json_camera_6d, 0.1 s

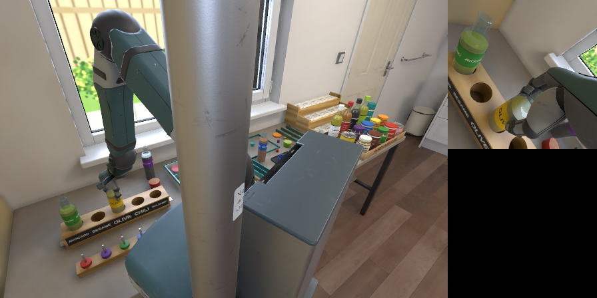R -412 169 851, -2 85 53, -81 -33 50, 40, tips 15 19 124, 21 74 126, 4 74 125. Base. Camera 1518, 2 -85 -53
{"arm": {"position": [-0.412, 0.169, 0.851], "rotation": [-0.593, 0.418, -0.689, -0.805, -0.325, 0.496], "gripper": 0.040, "thumb": [0.015, 0.019, 0.124], "index": [0.021, 0.074, 0.126], "middle": [0.004, 0.074, 0.125]}, "base": [0.000, 0.000, 0.000]}

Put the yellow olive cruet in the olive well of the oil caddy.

{"arm": {"position": [-0.412, 0.167, 0.850], "rotation": [-0.594, 0.419, -0.687, -0.804, -0.326, 0.496], "gripper": 0.044, "thumb": [0.015, 0.016, 0.124], "index": [0.021, 0.077, 0.126], "middle": [0.004, 0.077, 0.125]}, "base": [0.000, 0.000, 0.000]}
